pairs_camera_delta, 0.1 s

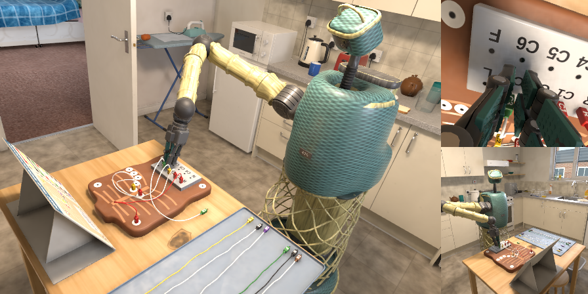R -215 54 1327, -31 90 30, 73 43 -54, 11. Base. Camera 846, 12 -85 -51

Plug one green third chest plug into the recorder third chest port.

position x=-2 y=+6 z=+4 rotation rx=+0.0 ry=+0.0 rz=+0.0 grip=-11 | base forward=+0 left=+0 turn_left=+0.0
